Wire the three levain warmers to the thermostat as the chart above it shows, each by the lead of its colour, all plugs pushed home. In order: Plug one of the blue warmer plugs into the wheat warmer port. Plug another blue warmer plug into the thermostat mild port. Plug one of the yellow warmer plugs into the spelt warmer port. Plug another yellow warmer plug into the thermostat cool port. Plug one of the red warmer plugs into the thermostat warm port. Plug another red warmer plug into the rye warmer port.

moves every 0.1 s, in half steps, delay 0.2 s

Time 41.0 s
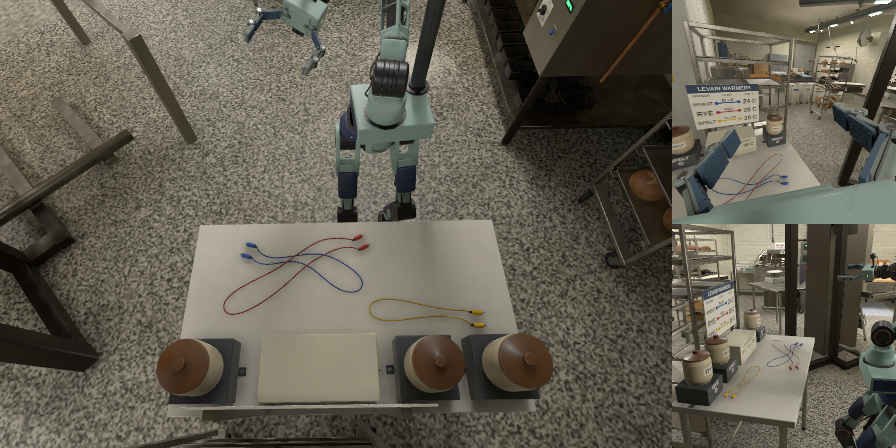C563 R464639430460507409413468536138e546659560

hold
B501498499
B504492496
B508484493
B511477489
B513472486
B514469485
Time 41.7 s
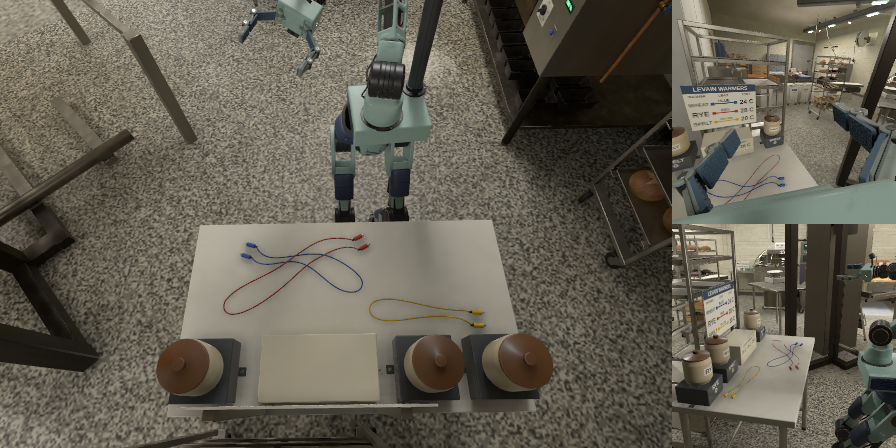C563 R461639429459507409413467537138e544659558

B515468485
B515469485
B514471486
B512475488
B509482491
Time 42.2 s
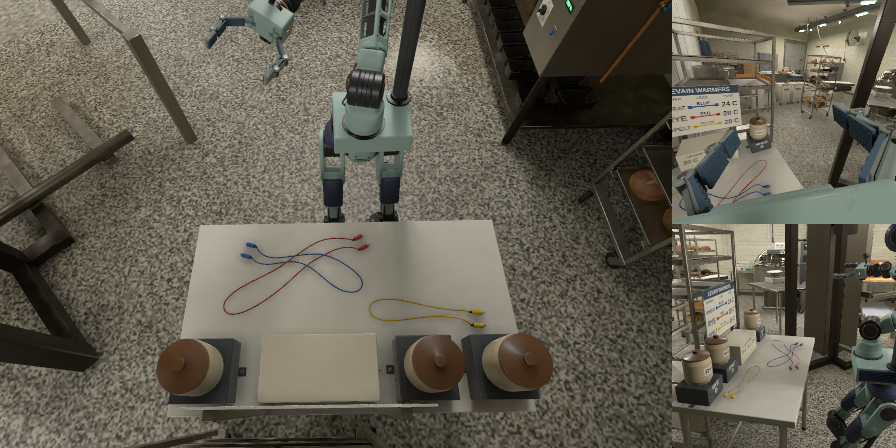C563 R440639424454507412415468542138e532659548

B505490495
hold
hold
hold
hold
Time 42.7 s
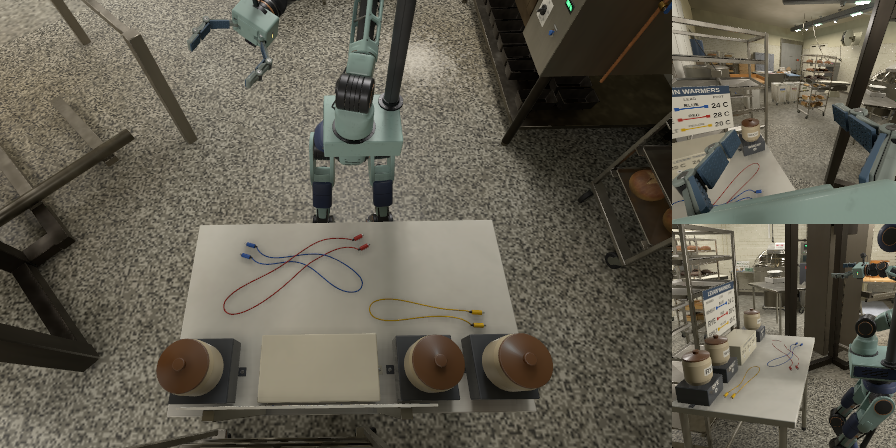C563 R432639422452507413416468544138e526659543

hold
hold
Re513488491
Re525478483
Re527476479
Re527476479
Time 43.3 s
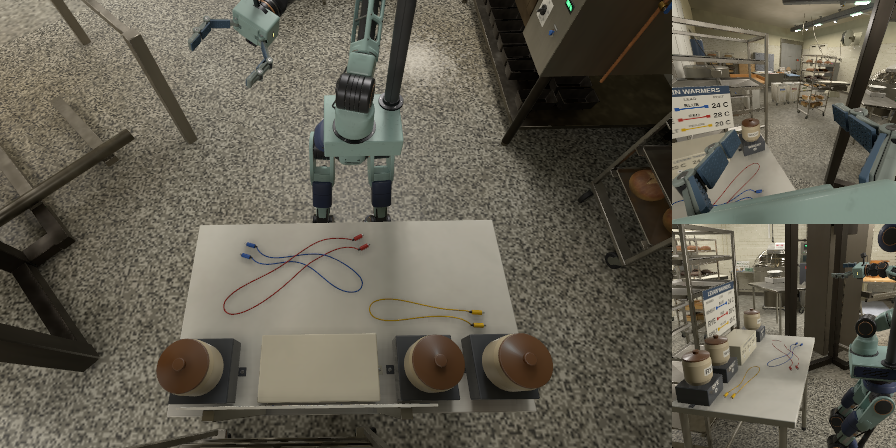C563 R433639422452507413416468544138e527658543

Re526476478
R498500501500500500460e525476476
R489516505502504499460e518480480
R472540509505508497460
R456566513509514492460
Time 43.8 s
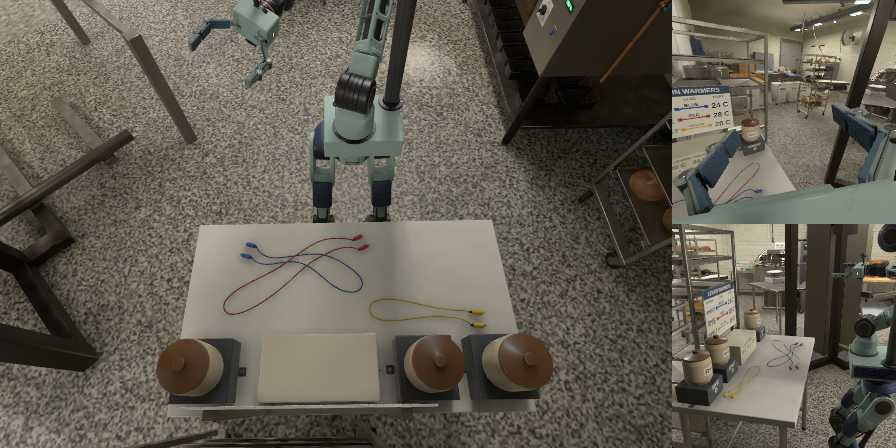C563 R433639422452507413416468544136e535651537

R445582515511518488460
R438582515511522488460
R427578513513526487460
R420574503513528484460
R418572490513530484472
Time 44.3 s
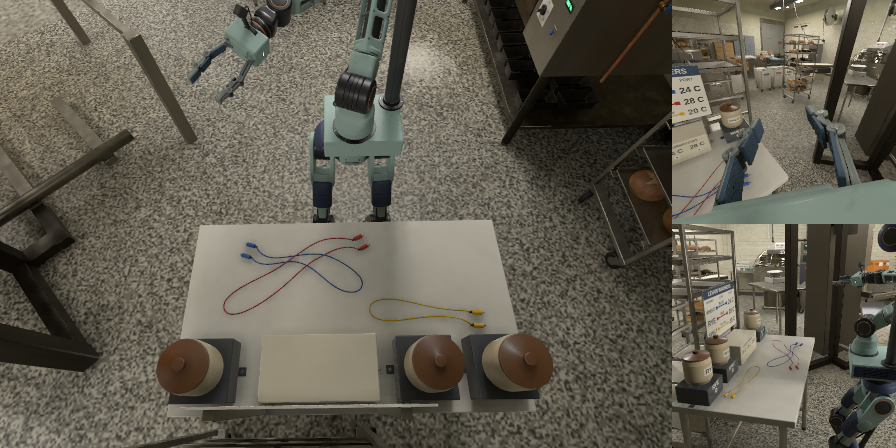C563 R419658426440519422421470554064e533645533

R423572472510534483500
R437568453508536483500
R458564434506536484500
R477562419504534488500
R501560415502530489500e435454389
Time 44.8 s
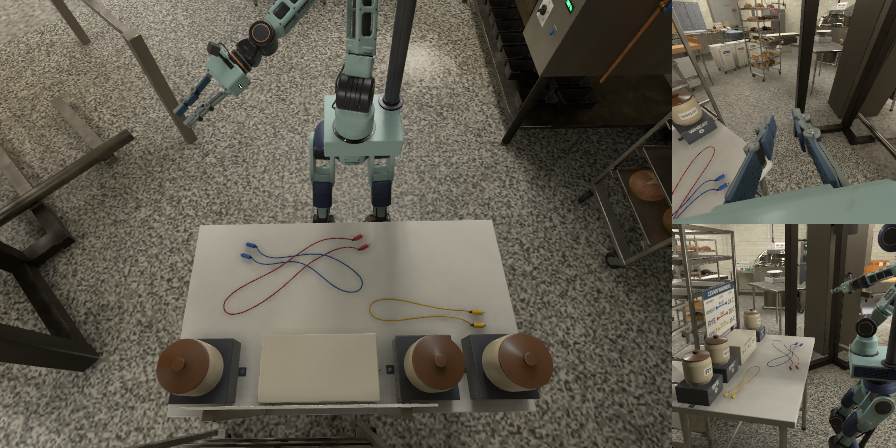C563 R399677419425535444435476572029e517627516

R520560414501528490500e440466393
R537560419499526491500e466470381
R551560425499524491500e498472361
R560560435499524491500e524480361
R568562447498524494500
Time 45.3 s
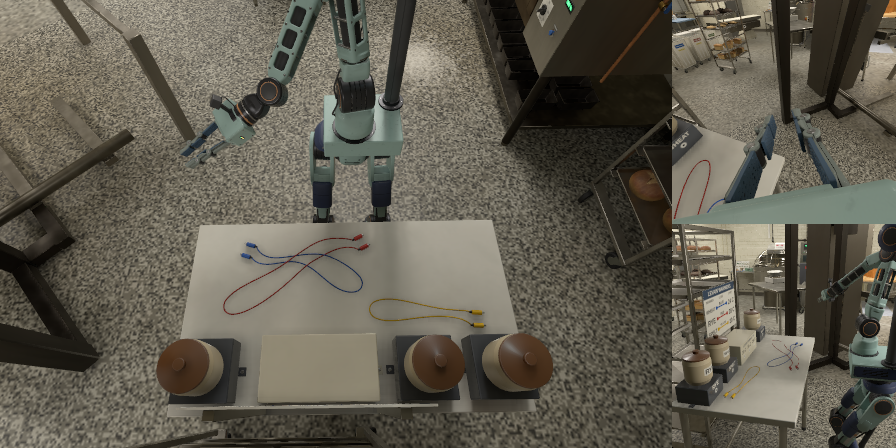C563 R403694397417544466454481587029e502614485

R574564462498524494500
R579564474497524492500
R577562475494526492500
R572560471494530492500
R562556453494530492500
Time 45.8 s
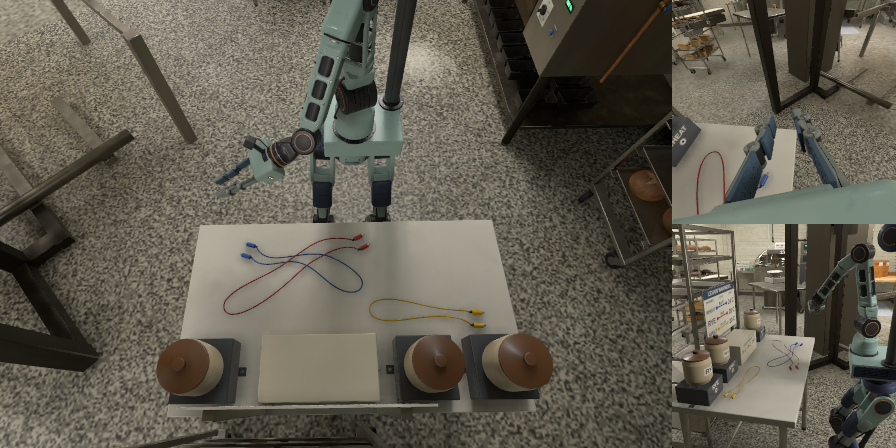C563 R422711386414548484474486596029e512612451

R552554434494530492500
R545558424493532493500
R541562424494530494500
R537570429492530496500
R532576433492528496500
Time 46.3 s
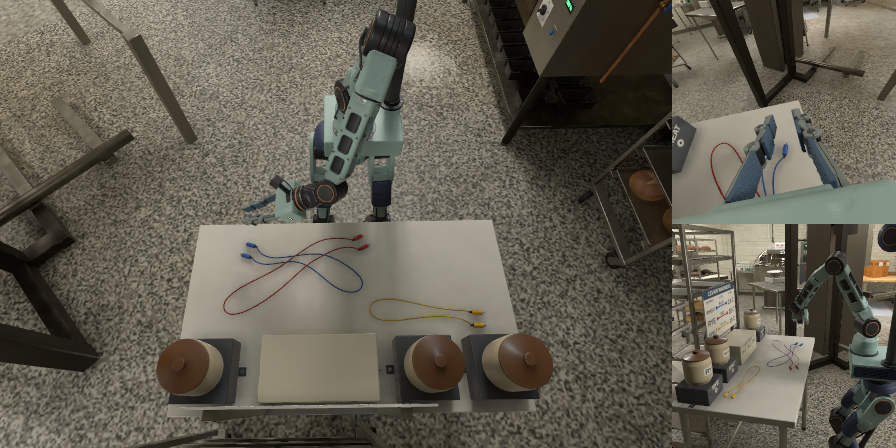C563 R438727370415553506502493600029e527624421

R525582440492526496500
R520584448493524497500
R514574459494520499500
R509556470494514499500
R502532484
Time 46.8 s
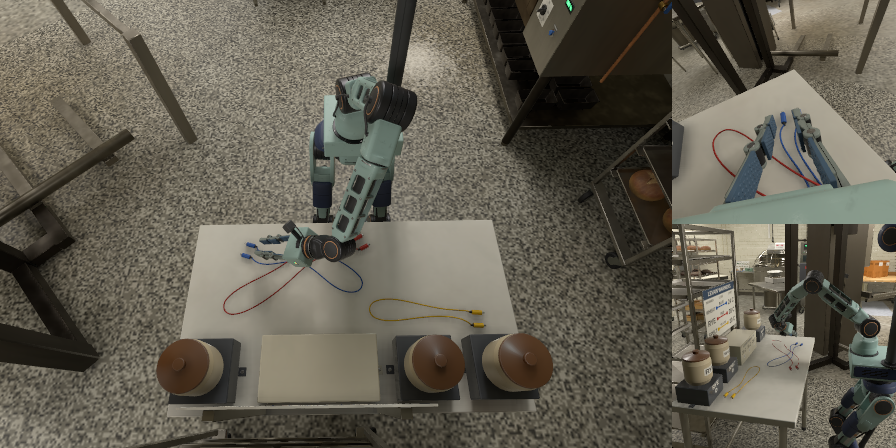C563 R445748353421556524528498596029e529646396

R499512496497502499500
hold
hold
hold
R474508508500498500500
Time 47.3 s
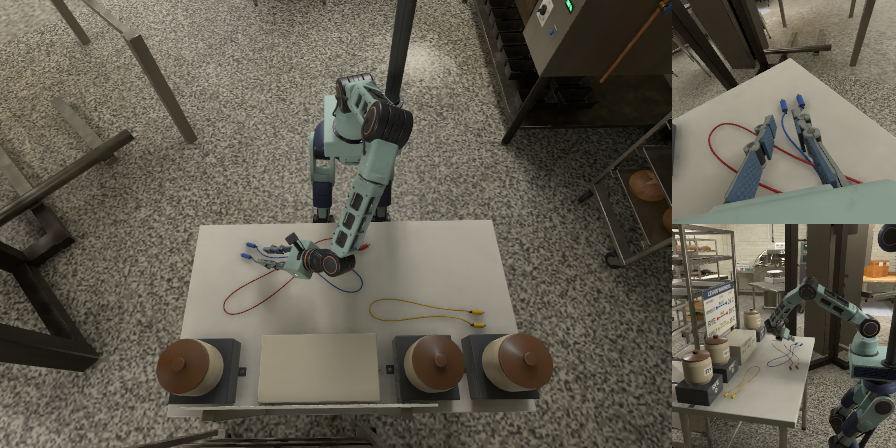C563 R446754351422556527533500594029e527654389

R448518516500496500500
R435526522500494500500
R440528521500494500500
R453528517500496500500
R468528510
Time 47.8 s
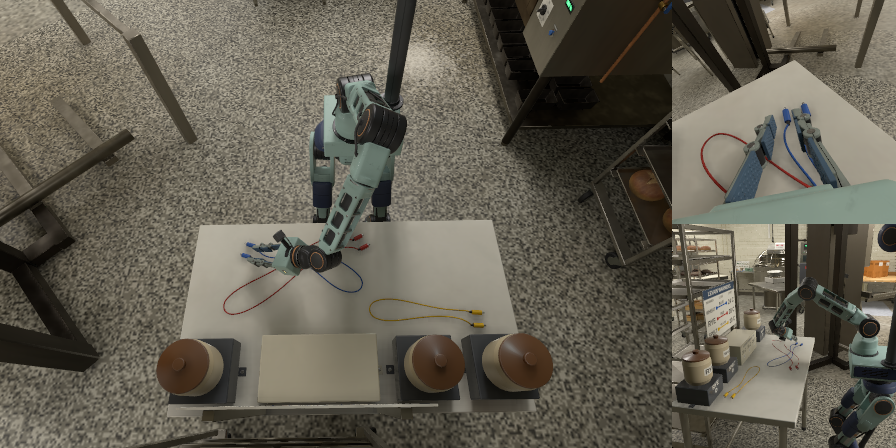C563 R435758354421556525530500595029e524655388

R482530505500498500500
R491528504
R496522501e506520491
R500514500
hold
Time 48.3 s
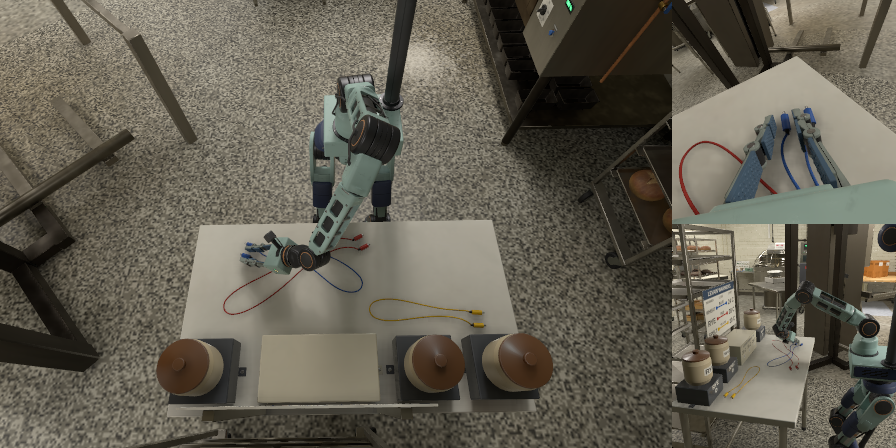C563 R428766356421556524528500596029e521660385

R500502500
hold
hold
R500502500
R500506500
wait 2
R500502500
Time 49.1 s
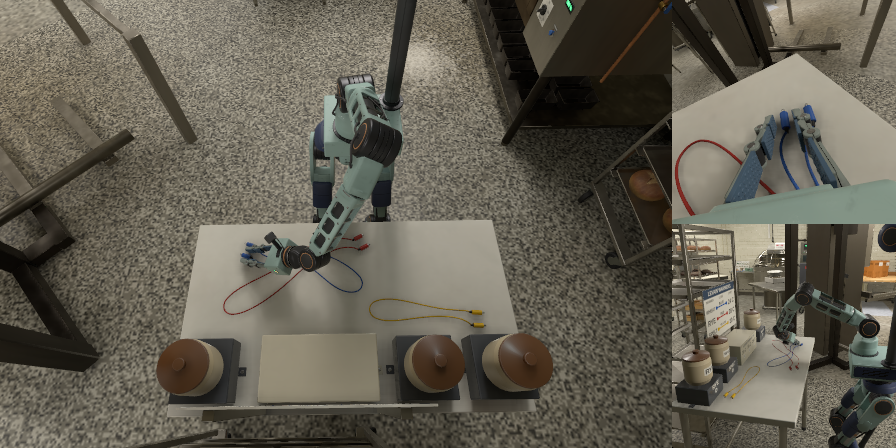C563 R428767356421556523528500596029e522662384

R498500501500500500490
R498500501500500500490
R500500500500500500490
R500500500500500500480
hold
hold
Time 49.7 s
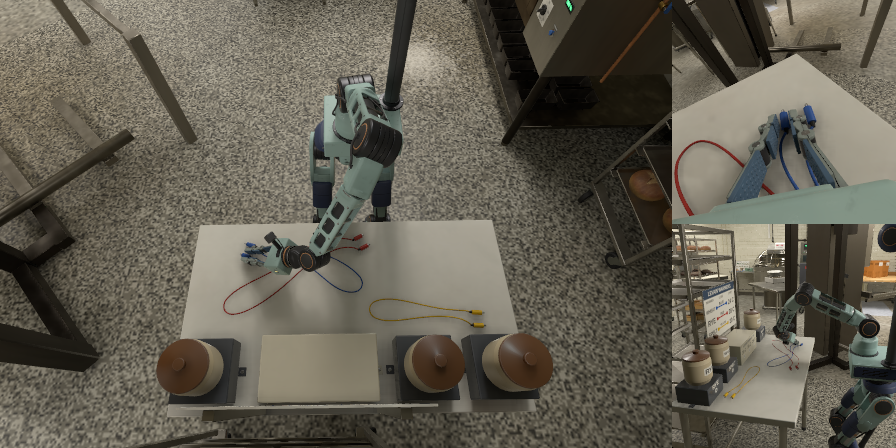C563 R428768357420556523528500596018e522662384

R500494500499498498500
R500470500501492497500
R499440498501482497500
R498418489499472496500
R493410478499466496500
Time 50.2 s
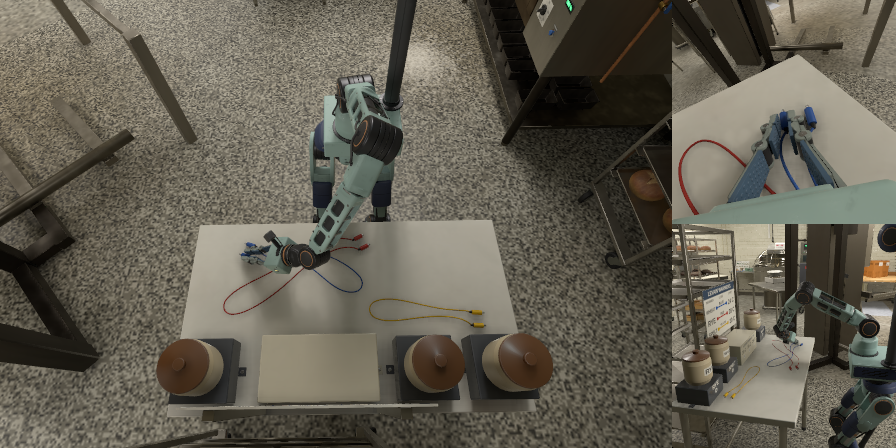C563 R428766356421557522527500596013e522659386

R486424461499464496500
R480444449499464496500
R475466430501464497500
R471480421499462496500
R472494420499460496500
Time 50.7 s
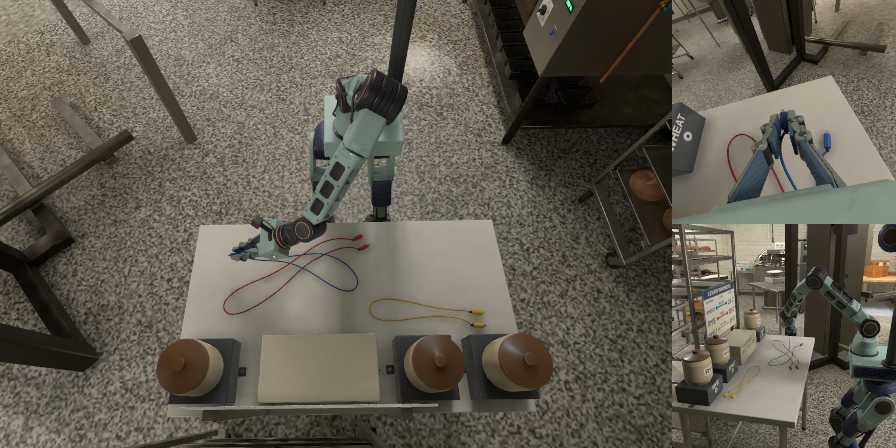C563 R426745348420560496495500600013e522641399

R473498424501460497500
R474500436499460498500
R476504446499462498500e534544465
R481506462499466498500e577580446
R489500466498470501500
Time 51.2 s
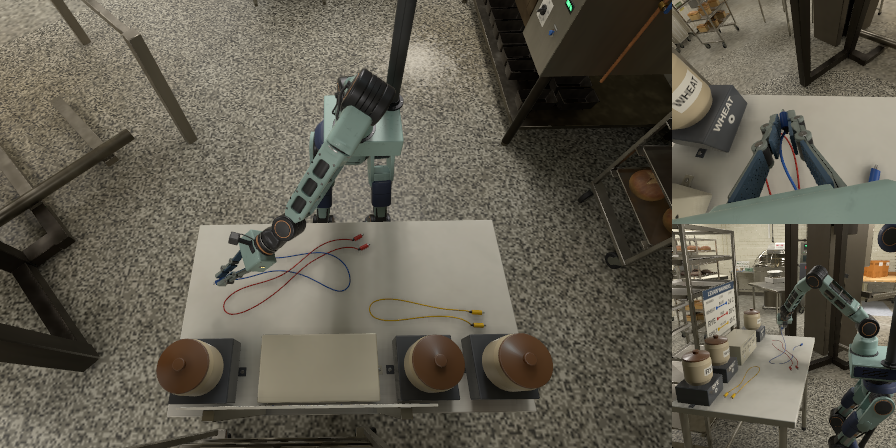C563 R418742329428563469460500592013e516642397

R490496471499470503500
R487498473498466504500
R483502475497462502500
R485502478497462502500
R486504483497462502500
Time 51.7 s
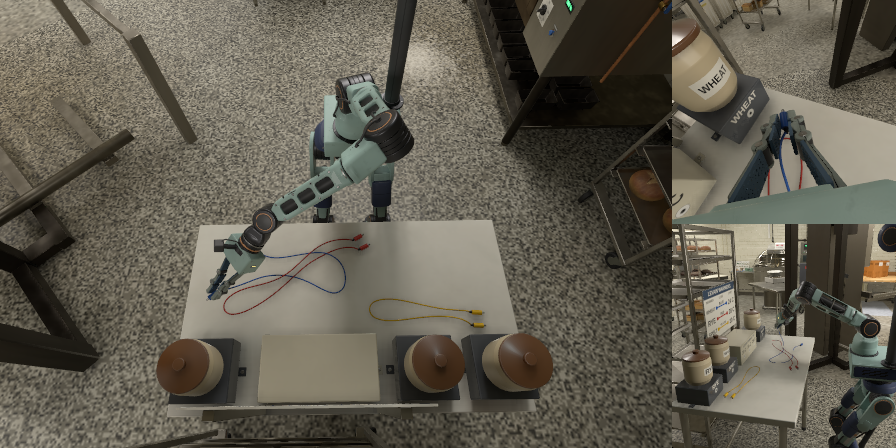C563 R414743320441563449435500576013e529661386

R488508486497460502500
R488510486496460501500
R487514485497462499500e432526488
R490518482496460501500e427532489
R494526480496460501500e422534492
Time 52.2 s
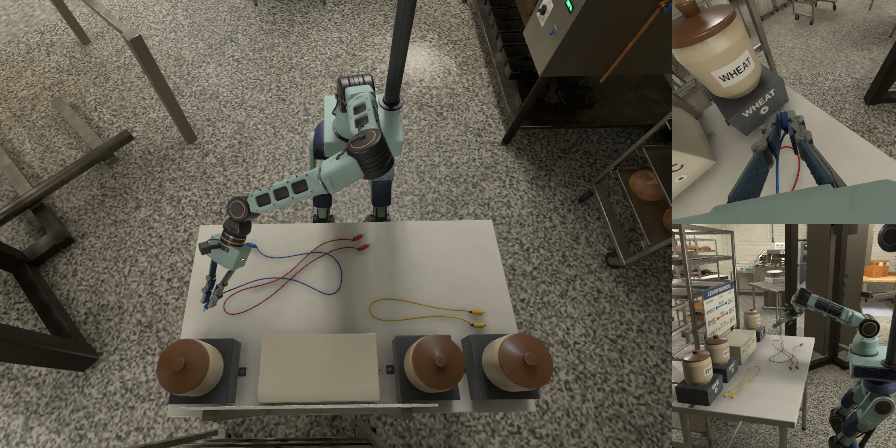C563 R411745315462560430412500547013e517669381

R493532478496462501500e420538496
R493542476496464501500e421548498
R498546475496466501500
R499542481496472501500
R501532487497482499500
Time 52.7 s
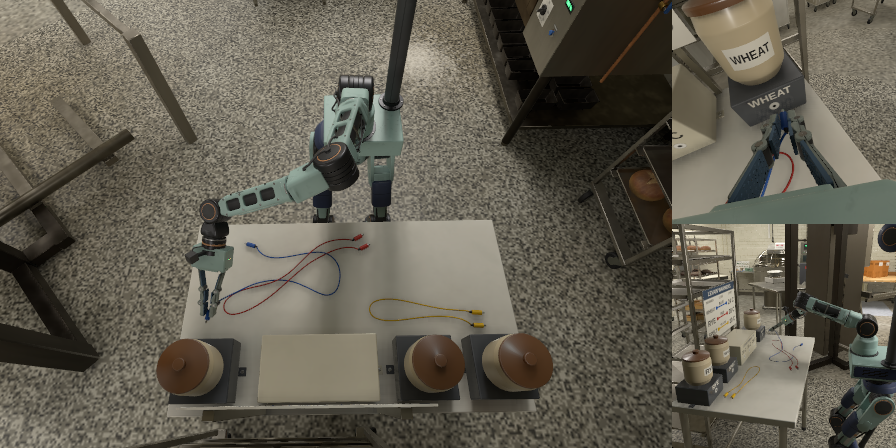C563 R409752310489558419401500513013e497679379

R501516494500492500500
R502504499500498500500
hold
hold
R505500479
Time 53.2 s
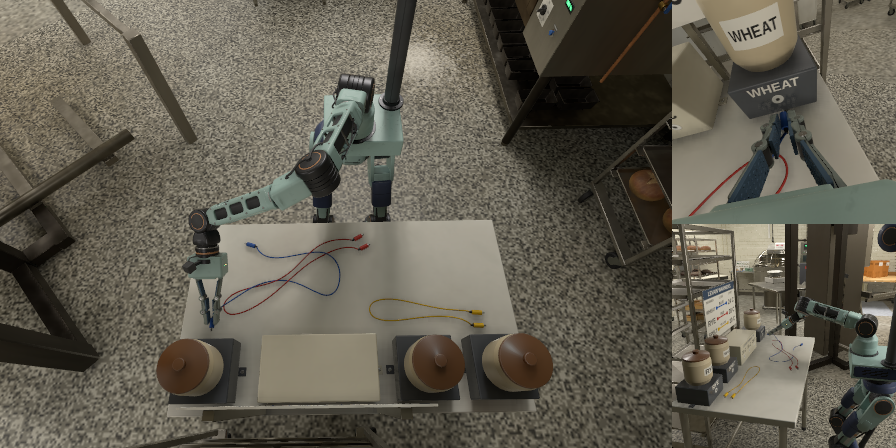C563 R409759307501556417400500498013e487686380

R510500464e507512496
R508502468
R503500479
R500500486
R499502488
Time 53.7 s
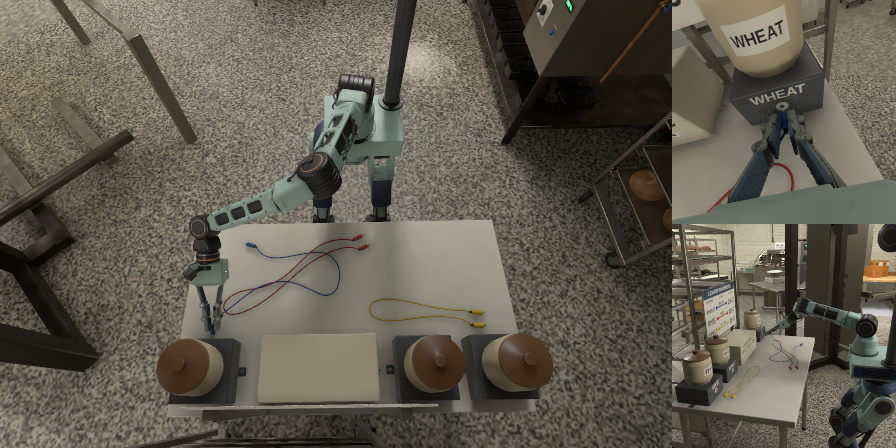C563 R410759302502556417400500498013e488687379

R500500486
R500498478
R499498474
R500496471
R500498476
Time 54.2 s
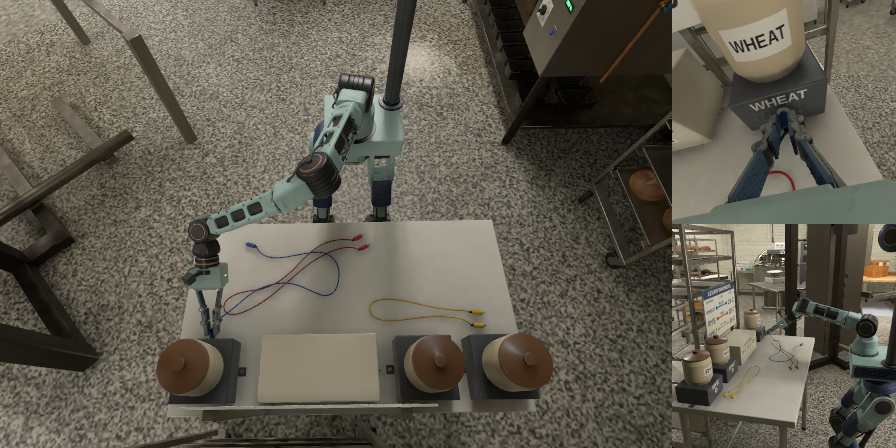C563 R410759299502557418400500498013e487688380

R502496482
R502498492
R502500499
R501500502
hold
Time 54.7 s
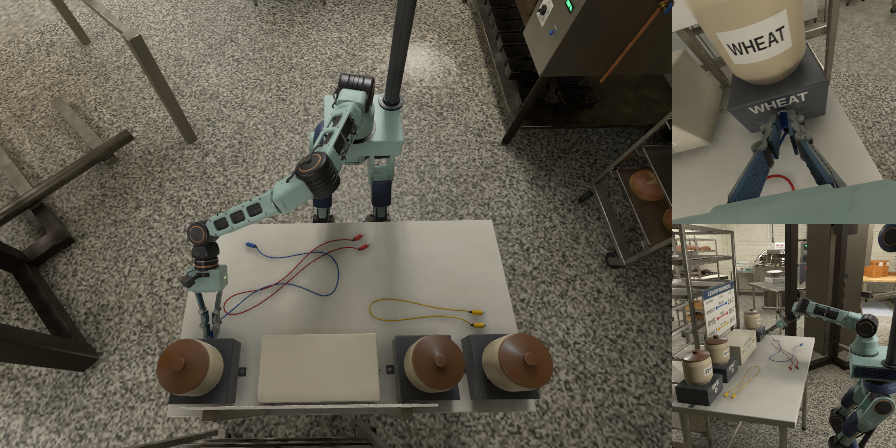C563 R410759298502557418400500498013e487688380

hold
R501500502500500500516
hold
hold
R500500500
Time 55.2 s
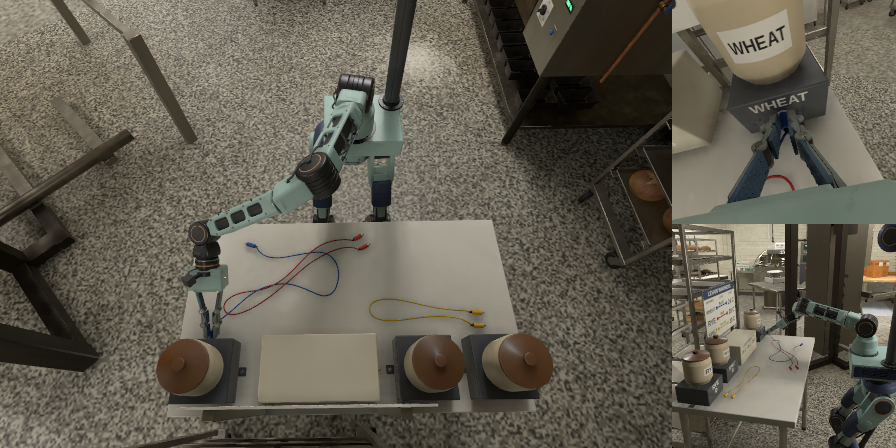C563 R410759298501556417400500499013e487687379

hold
hold
R498482516500510500500e525486495
R498466533500522500500
R501454548500530500500
R504458553502536499500
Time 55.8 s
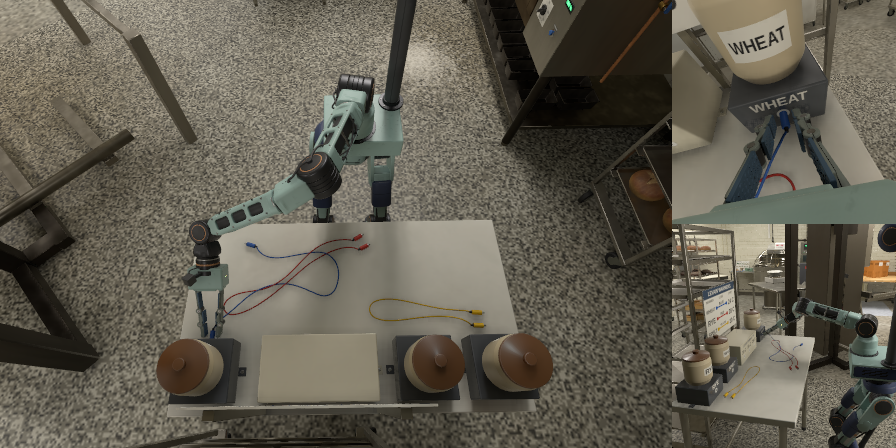C563 R410758299499556417400500501029e489686379

R511466553503540501500e589450503
R520480547503538501500e593464505
R525494544502540499500e592472508
R526500543502540499500e587478511
R530504540502540499500
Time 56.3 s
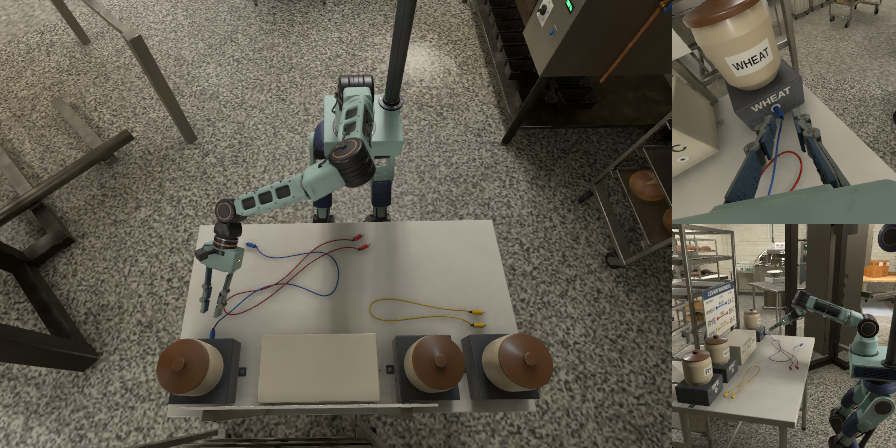C563 R412748312473557422406500533029e511673379

R530504540502540499500
R531502542503540501500
R529502543503540501500
R531504542500540500500
R530504540500540500500
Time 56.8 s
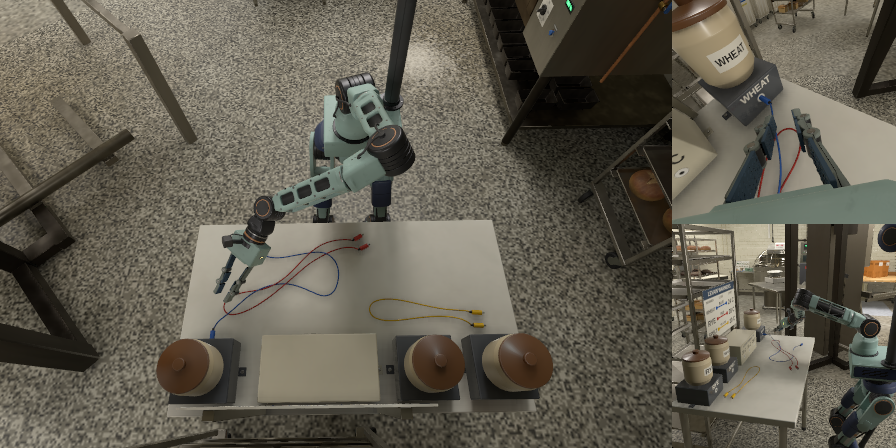C563 R420749323447558438424500565029e533667384

R531504539502540499500e550484527
R530504540503540498500e536482524
R530502540502540499500
R530502540500540500500
R531504542502538499500
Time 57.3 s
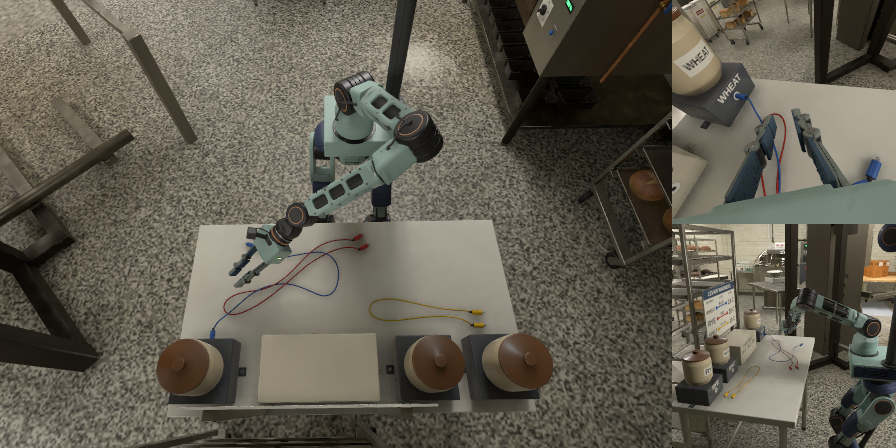C563 R428750335429559461453500588029e548664391

R532504541502538499500
R531506539502540499500e469464511
R530510540502540499500e465470505
R529512543502540499500e463478499
R533516545501540497500e461484495
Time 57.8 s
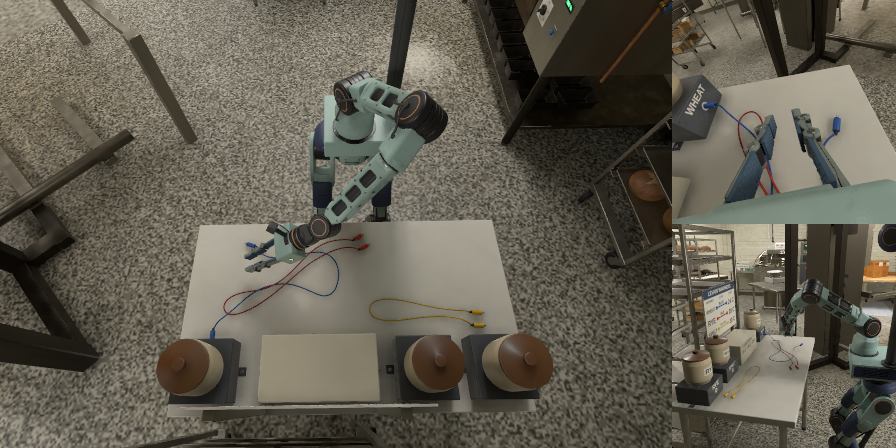C563 R437750346420559490487500599029e546653396

R530522545499538498500e462494490
R527524544500536500500e464502486
R522524536502530499500e467504486
R518520527501522497500e471504489
R509512513499512498500e481502493
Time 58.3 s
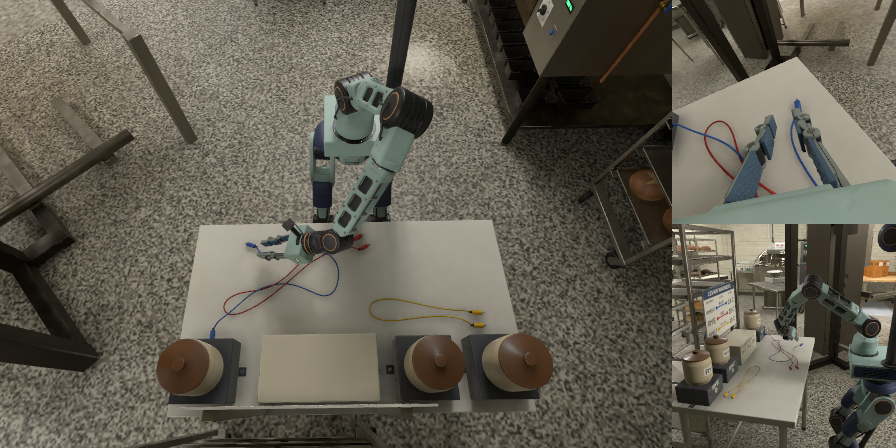C563 R444754357421559515519501598029e537650394

R502504503500504500500
hold
hold
R474506508500498500500
R450510515500496500500
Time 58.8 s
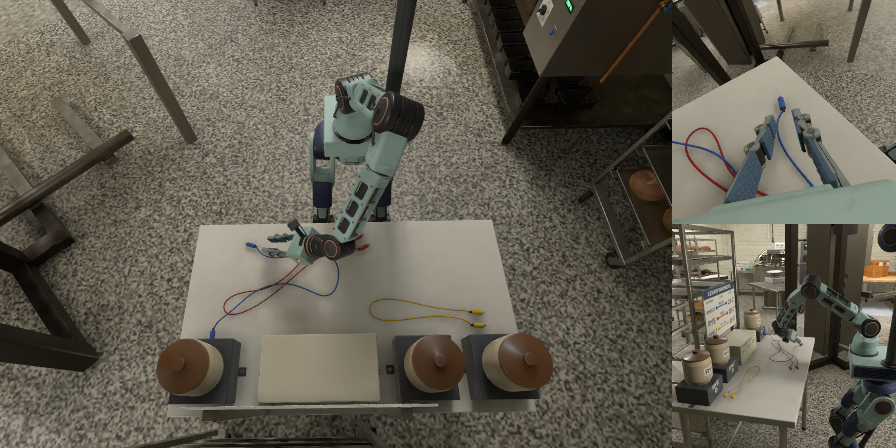C563 R447758361424559526533500595029e533651393

R439514520
R444516516500496500500
R457520512
R472524509
R483528507
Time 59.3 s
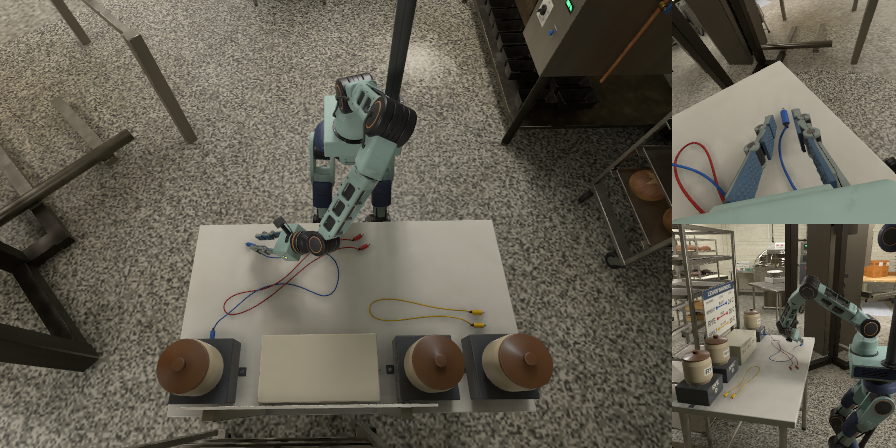C563 R435761365423559524530500595029e528653390

R489526502
R496520501
R500512500499498498500
hold
hold
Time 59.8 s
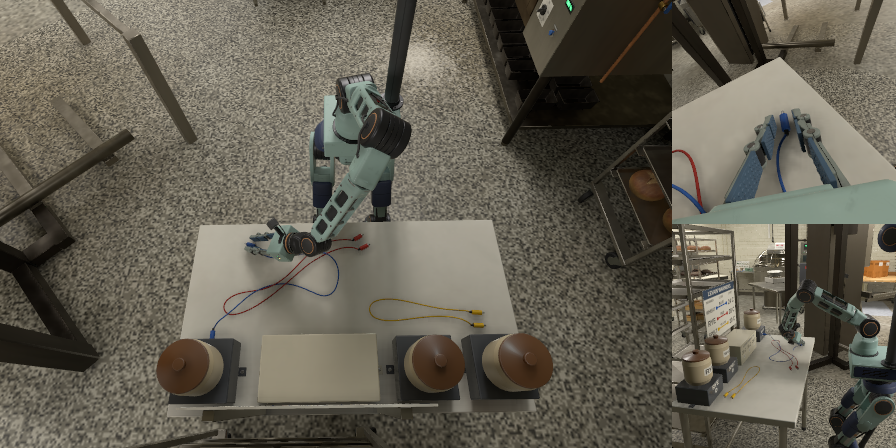C563 R431767366423559524530500595029e527658387

hold
R500502500500500500490
R500502500500500500490
R500502500500500500490
R500502500500500500480
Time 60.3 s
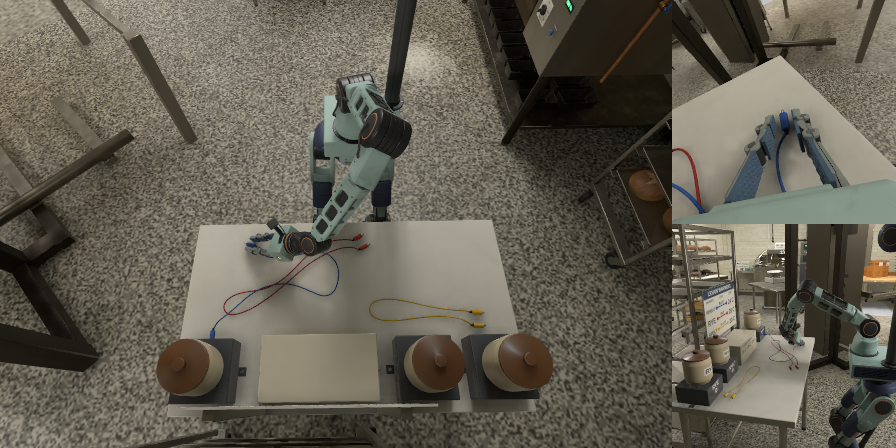C563 R431767366423559523529500596023e527658387

hold
hold
R502496499
R502470499500492500500
R502440499500482500500
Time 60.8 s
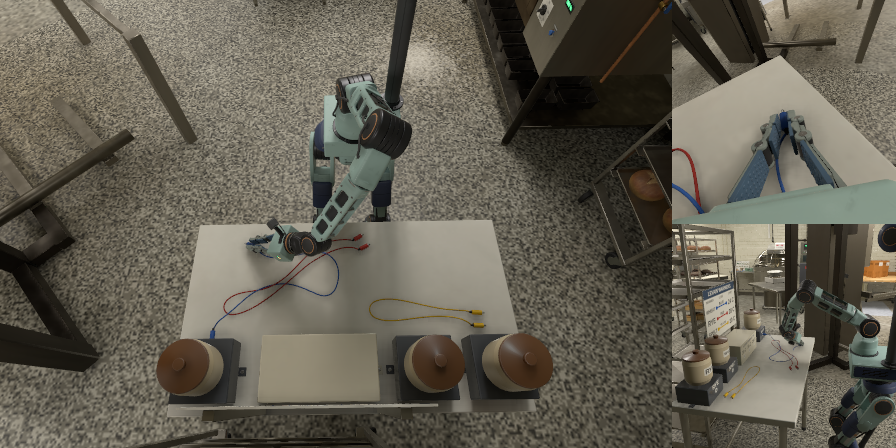C563 R431768366423559523529500596013e527658387

R504416495500472500500
R511410488500466500500
R522424478500462500500
R530446470501462502500e542460551
R538470460501464502500e548484535
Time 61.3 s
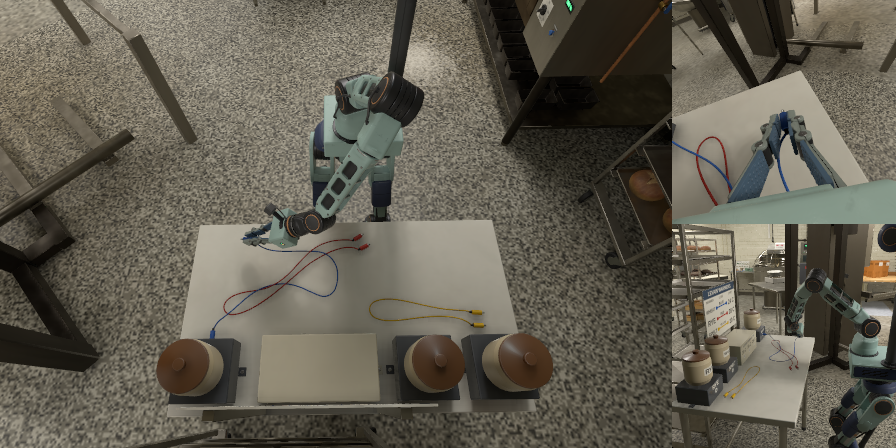C563 R433749364420560504506501600013e532644398

R547486451501462502500
R550496449500462500500
R550500449500462500500
R543504457500468500500e602562501
R535504467500476500500
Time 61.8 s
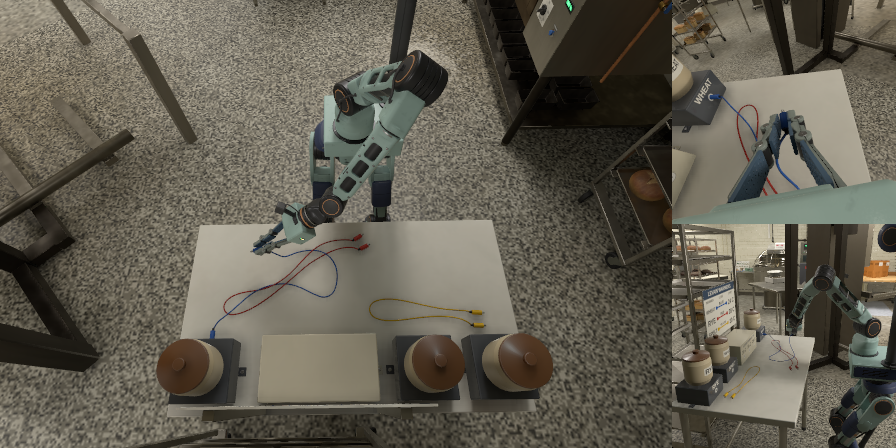C563 R443743354423560479474500597013e544639408

R530500473498480501500
R535498467498476501500e611638500
R549496450498468501500e578610508
R550502449498464501500e552588509
R554502447498460501500e541584506
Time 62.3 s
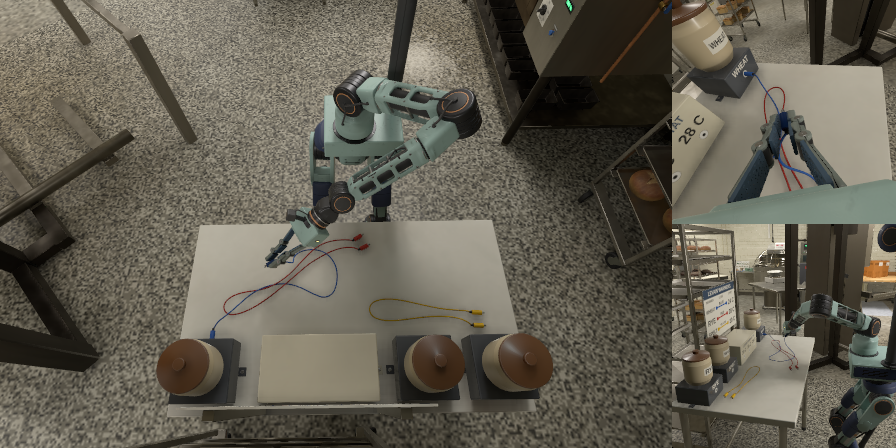C563 R455744343431560459448500586013e573665408

R557502445500458500500e526566502
R555502446500460500500e513548498
R554504447499462498500e504542492
R555504449499460498500e499536488
R553508450500460500500
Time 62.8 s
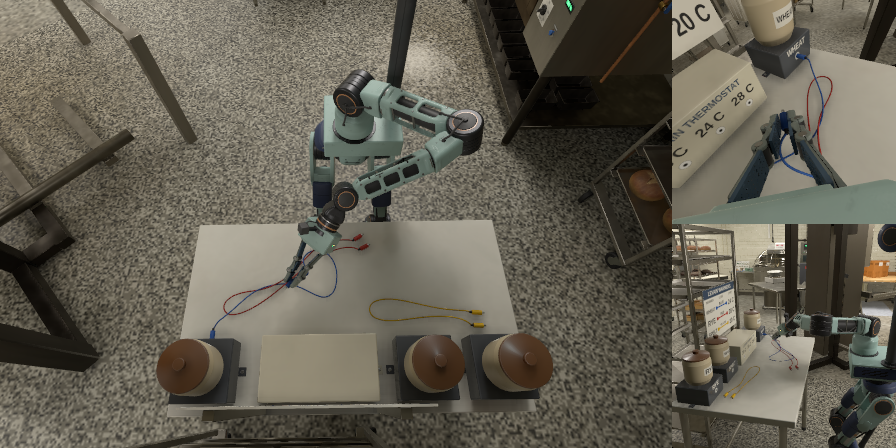C563 R470744329450560437421499562013e582683409

R549512450500460500500
R542518452499460498500
R536526454499460498500e473532463
R531534457500462500500e462540458
R524542460500462500500e458540456
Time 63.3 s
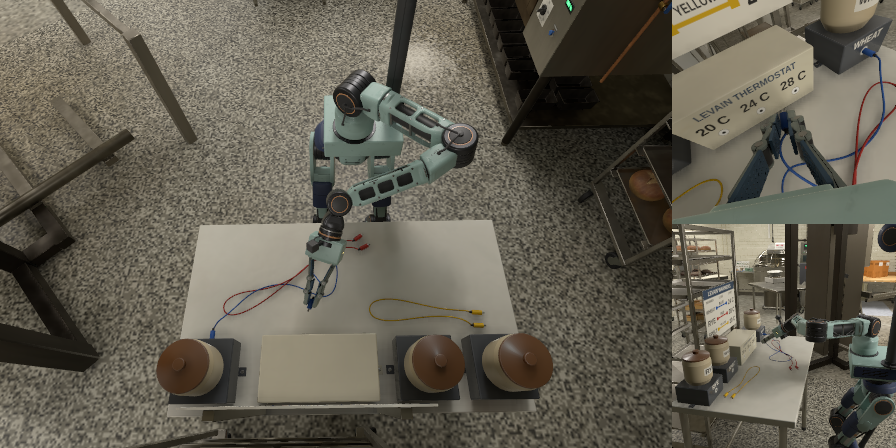C563 R483747315476560423404500529013e580691405

R515546466499466498500e457536457
R507542474499474498500e457532461
R502528484500484500500e473520477
R499514496e485508488
R500504500e493502497
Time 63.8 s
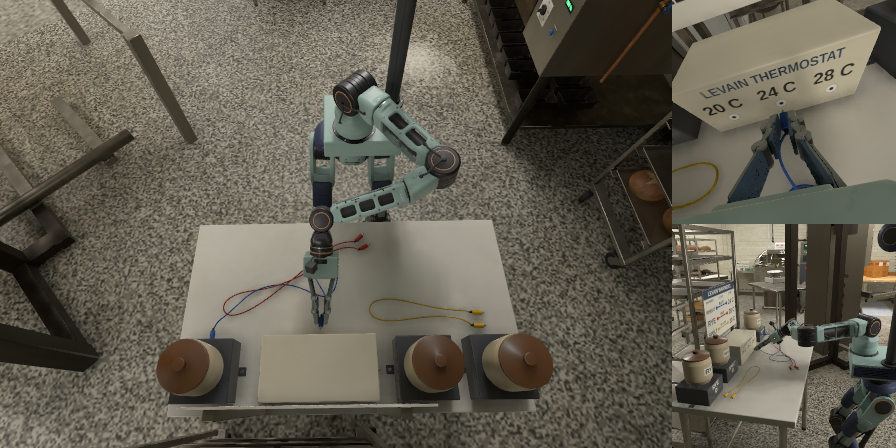C563 R488758306500559420400500500013e570701394

R498500501500500500500e496500498
Re496502498
hold
hold
R499500488
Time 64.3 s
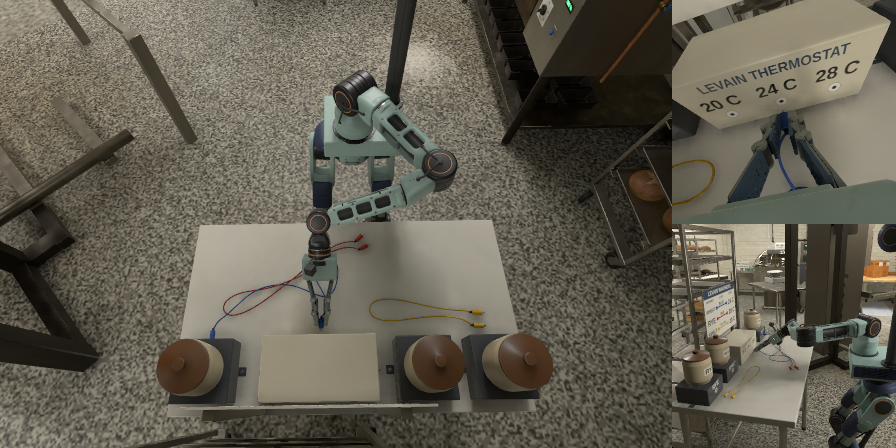C563 R488759306501560420400500498013e568702393

R500502478
R499504477
R500502483
R500500486e496506498
R498498487e495504496
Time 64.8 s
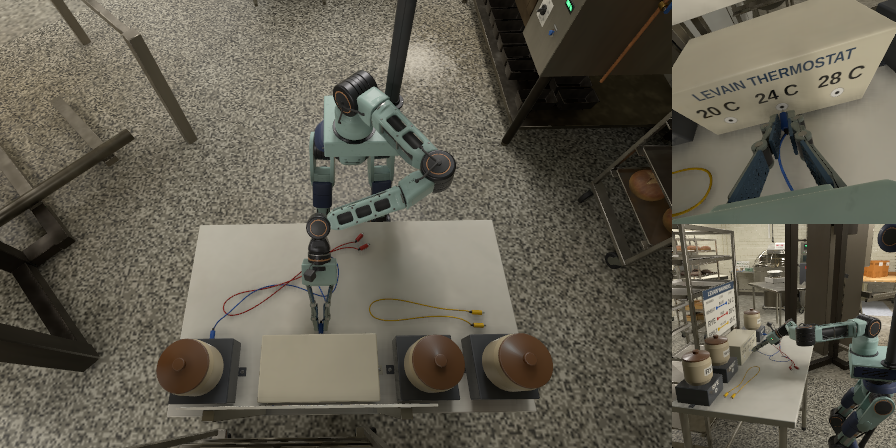C563 R488760302501560420400500498013e566702392

R500498486e492502496
R499498481e495498496
R500496476e495498496
R501496473e494500494
R500496476e492504496
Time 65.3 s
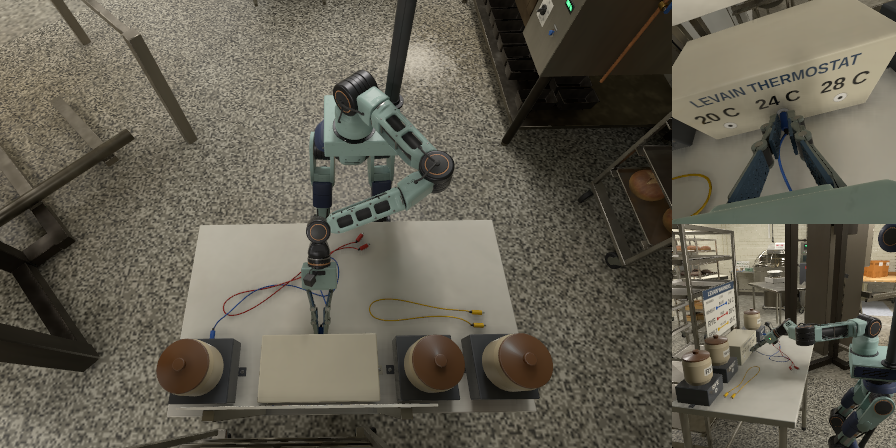C563 R488759300502561421400500498013e565702391

R500496483e500508500
R500498493
R501500502
R499500503
hold
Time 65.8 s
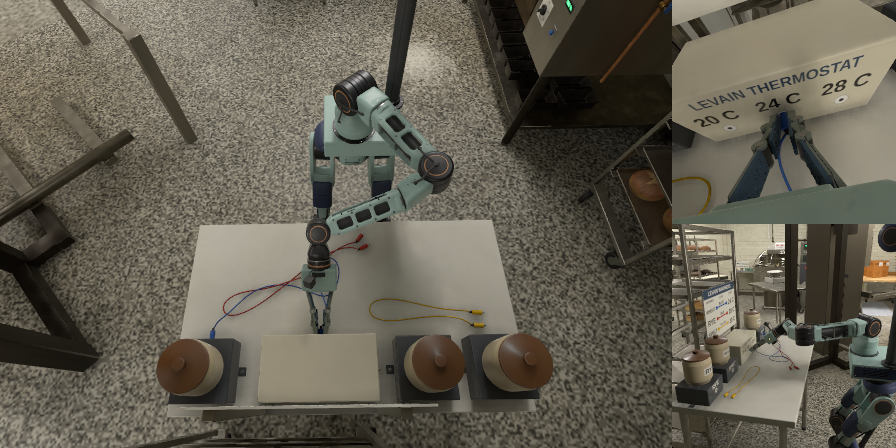C563 R488760299502560420400500498013e565702391

hold
R499500503500500500516
hold
hold
hold
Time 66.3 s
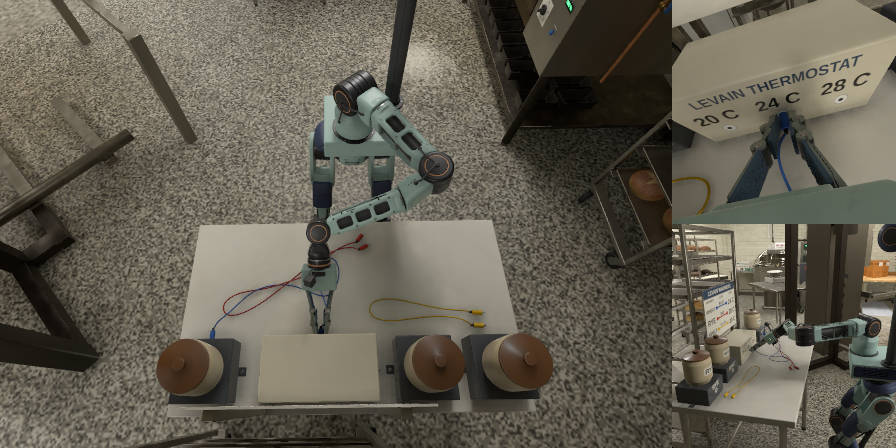C563 R488760299501560420400500498020e565702391

hold
hold
R502478521499490498500
R506458542499480498500
R525448551497470499500e491480494
R553456544498464501500e497488499
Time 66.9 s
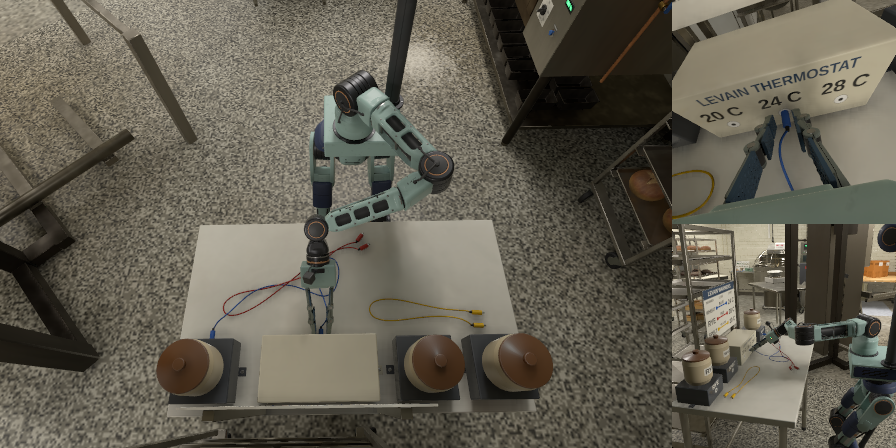C563 R488757302505559420400500494029e565701391

R582474525500462500500e510492508
R602488508499460498500e515488512
R614500501499460498500e517468515
R615502495499464498500e520466518
R618502495499464498500e517468518
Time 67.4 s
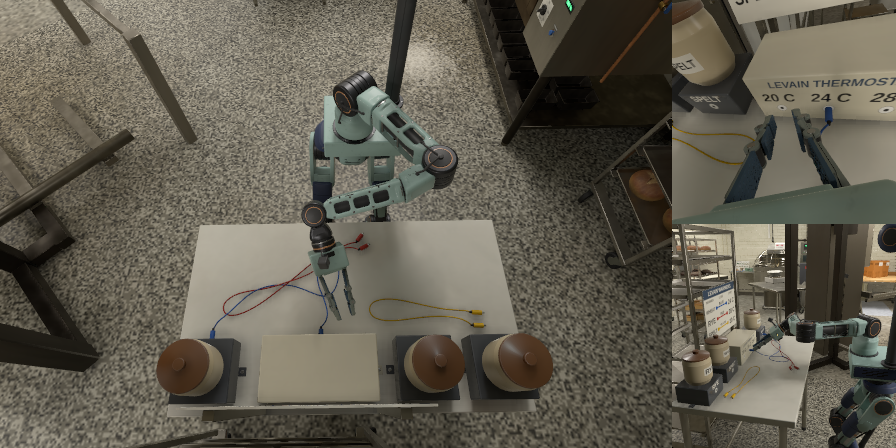C563 R507749310531558425407500462029e566697392

R613504496499464498500e513468515
R611502497499464498500e512476514
R611504497499464498500e517496515
R616506497499464498500e509490510
R613508496499464498500e507480510
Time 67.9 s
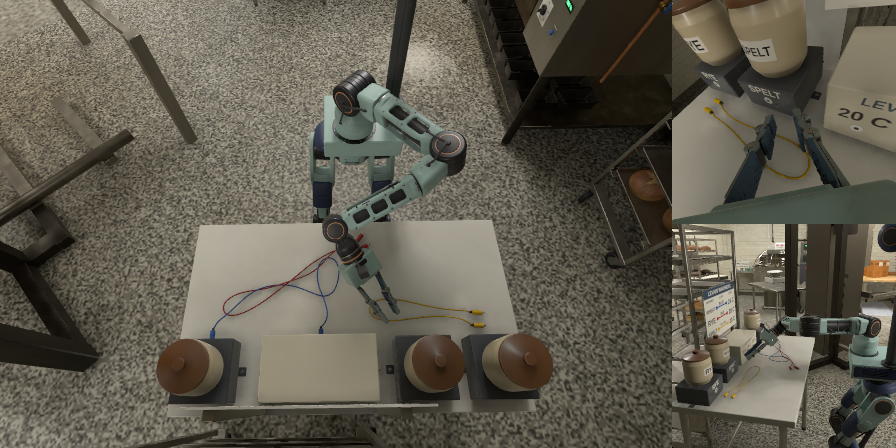C563 R538750309555557438425500434029e571689397

R613508499499464498500e504488507
R614514501499464498500e508510504
R609522501499464498500e506520501
R600526502499466498500e503528498
R575526505499474498500
